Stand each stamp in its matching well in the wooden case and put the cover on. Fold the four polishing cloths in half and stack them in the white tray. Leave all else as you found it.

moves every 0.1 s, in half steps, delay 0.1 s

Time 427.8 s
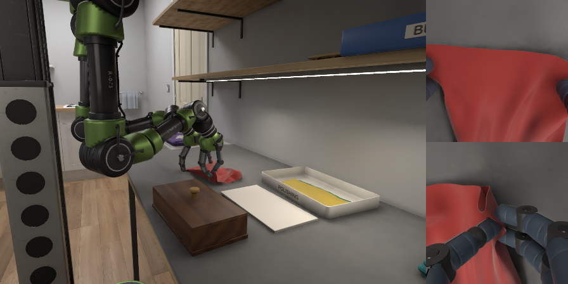C511 R497576486498600499409498458000t500496644i512507645m488506647e432540412 L482580528513599506590486542112t500565646i512435646m488436646e374540515

R496498498
hold
Li500496500
L498502499i500497500
R498498499
R496496498
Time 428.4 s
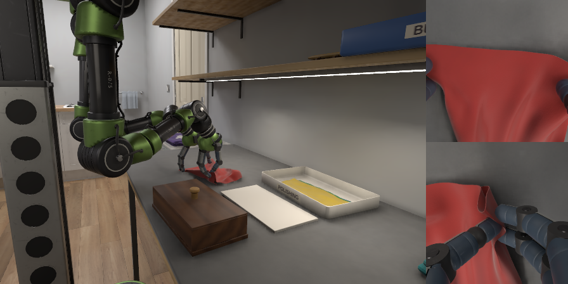C511 R497576486498600499409498458000t500496644i512507645m488506647e432540412 L482580528513599506590486542112t500565646i512435647m488436646e373539515

R493492497
R489486495499500502500 Li500498500
R487482495
R484480496498500504500 Li500499500
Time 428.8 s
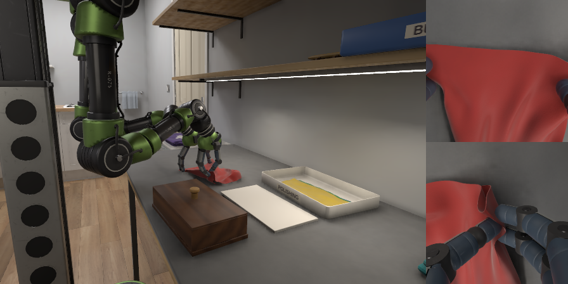C511 R496574485498600499409497458000t500496644i512507645m488506647e432540411 L482580528513599506590486542112t500565646i512435647m488436646e374539515

R481480494498500504500
R479486493498500504500
R476492490498500504500
R476500490498500504500 Li500499499
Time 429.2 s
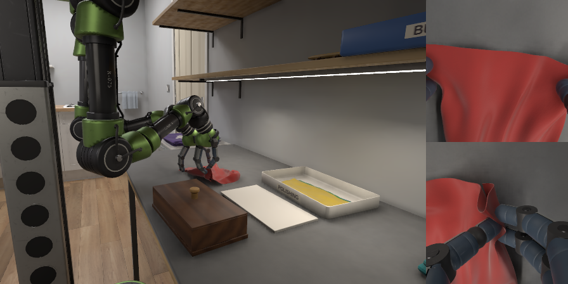C511 R493572485496600498409495458000t500496644i512507645m488506647e432540411 L482580528513599505590486542112t500565646i512435647m488436646e374539515

R478508491
R481516494 Li500500499
R489520495
R496524498
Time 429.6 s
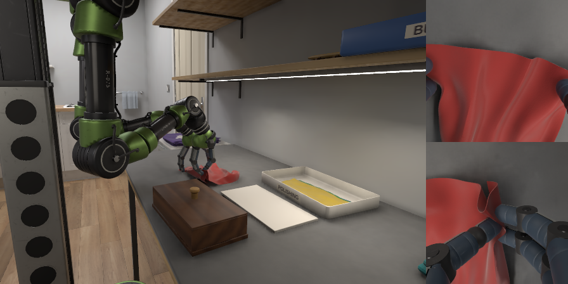C511 R489574483494600497409494458000t500496644i512507645m488506647e430540408 L482580528513599506590486542112t500565646i512435646m488436646e373539515

R504524500501500498500 Li500500501
R511522505502500496500
R516520504502500494500 L498502499i500501501
R518516508
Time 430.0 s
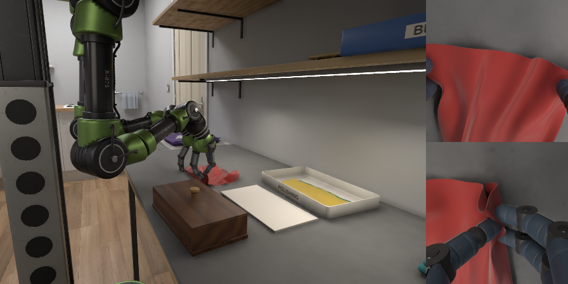C511 R491578484496600498409495458000t500496644i512507645m488506647e430540408 L482580528513599506590486542112t500565646i512435646m488436646e373539515

R517514505502500494500
R517510507
R513508505502500496500
R509504504 Li500501501
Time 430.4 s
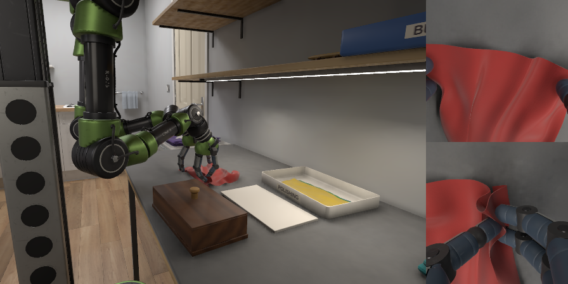C511 R494580485498600499409498458000t500496644i512507645m488506647e430540409 L482580528513599505590486542112t500565646i512435646m488436646e373539515

R506504502
hold
Li500502501
hold
